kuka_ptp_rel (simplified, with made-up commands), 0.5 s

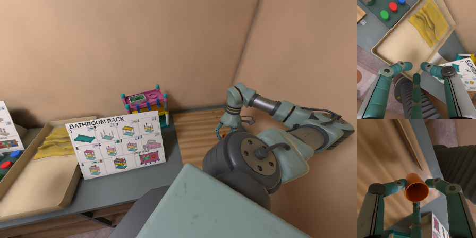R joints 107 128 -109 117 -133 124 52, 91 -543 154, -13 22 -97, 23 95 19, 44, tips 0 -31 146, 26 15 146, -26 14 147. L joints 93 24 -81 46 -107 90 -65, 721 172 313, 28 -37 -89, 44 -77 46, 21, tips 0 19 146, 16 -9 147, -16 -9 147. Torso joints 483. Base. Head -56 43. Camera 70 -70 674, 41 -60 -69, -83 -56 0

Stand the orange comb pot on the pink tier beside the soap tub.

R: PTP_REL {A1 15.30, A2 -13.25, A3 -4.10, A4 0.17, A5 2.92, A6 6.63, A7 27.71}
R: GRIP(28.7)
L: PTP_REL {A1 -0.04, A2 0.25, A3 0.04, A4 0.49, A5 -0.04, A6 -0.08, A7 0.26}
L: GRIP(21.6)
